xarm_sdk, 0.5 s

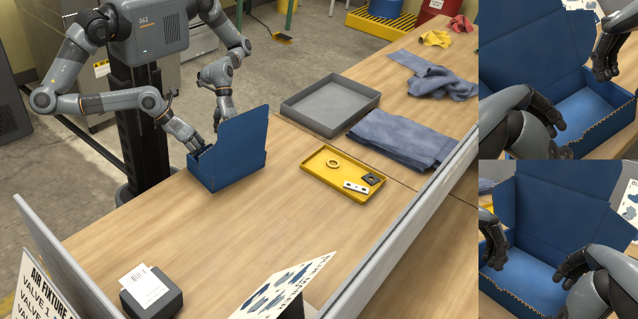R 434 -113 943, -3 39 -92, 100 7 0, 48, tips 17 15 123, 26 79 124, 6 79 124, -15 79 121. L 430 15 929, -5 -26 -96, -98 19 0, 22, tips 17 -28 124, 25 -66 125, 6 -66 125, -14 -67 121. Base. Camera 1296 -775 1804, -52 55 -65, 69 72 5
right.set_servo_cartesian([434.4, -113.0, 943.1, -179.8, -23.3, 94.1])
right.set_gripper_position(424)
right.move_thumb(17.0, 14.5, 123.3)
right.move_index(26.5, 79.1, 124.1)
right.move_middle(5.6, 78.7, 124.2)
right.move_ring(-15.5, 78.9, 120.9)
left.set_servo_cartesian([430.1, 14.9, 929.1, 179.8, -15.5, -101.1])
left.set_gripper_position(191)
left.move_thumb(17.0, -27.8, 123.9)
left.move_index(25.2, -65.7, 124.6)
left.move_middle(5.6, -66.0, 124.9)
left.move_ring(-14.3, -66.5, 120.7)
base.move(0.0, 0.0, 0.0)

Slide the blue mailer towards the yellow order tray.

right.set_servo_cartesian([458.8, -212.0, 951.4, -179.3, -41.6, 97.2])
right.set_gripper_position(423)
right.move_thumb(17.0, 14.6, 123.3)
right.move_index(26.1, 79.3, 124.0)
right.move_middle(5.6, 79.1, 124.0)
right.move_ring(-15.7, 79.1, 120.9)
left.set_servo_cartesian([430.3, 6.5, 894.5, 180.7, -14.4, -100.7])
left.move_thumb(17.0, -27.8, 124.1)
left.move_index(25.1, -66.3, 124.1)
left.move_middle(5.6, -65.9, 125.0)
left.move_ring(-14.5, -66.5, 120.7)
base.move(0.0, -0.2, 0.0)
